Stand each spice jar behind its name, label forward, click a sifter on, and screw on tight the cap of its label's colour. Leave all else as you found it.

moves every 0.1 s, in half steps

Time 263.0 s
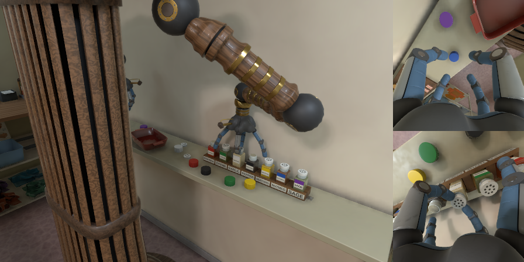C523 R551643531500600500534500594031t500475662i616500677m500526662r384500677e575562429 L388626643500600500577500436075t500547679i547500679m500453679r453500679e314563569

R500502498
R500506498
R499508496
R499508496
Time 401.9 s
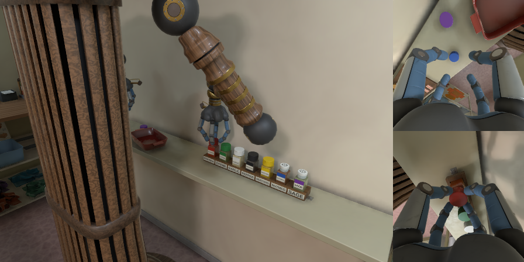C523 R522639555500600500599500484045t500467678i532500679m499532678r468499679e553586456 L388626643500600500577500436075t500547679i547500679m500453679r453500679e314563569

R500488496500410500500t500498499i502500499m500502499r498500499e568440521
R502492498500398500500t500497499i503500499m500503499r497500499e575428525
R502496498500394500500t500498500i503500500e567428526
R500498498500392502500t500498501i503500501m500503501r496501501
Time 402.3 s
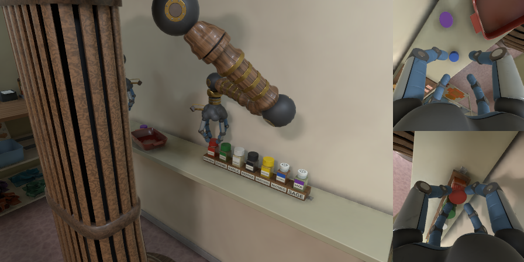C523 R522638554501600500580499560050t500465678i535500678m499535677r465499679e568571461 L388626643500600500577500436075t500547679i547500679m500453679r453500679e314563569

R500500498500392502500i503500500r497501500e553428529
R500500496500394502500t500499501i502500500
R500498496500394502500m501501501
R500498496500396502500t500499500e536430535
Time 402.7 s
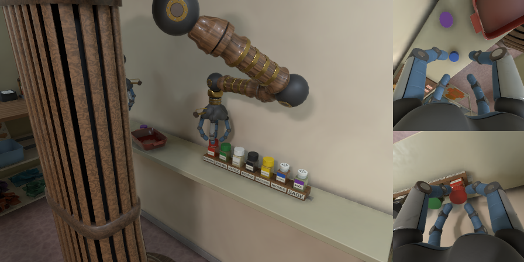C523 R522638554500600500510500600054t500463679i537500679m500537679r463500679e578556467 L388626643500600500577500436075t500547679i547500679m500453679r453500679e314562569

R500498498500398500500
R500498498500398500500
R500498498500398502500e520436537
R502498498500398502500
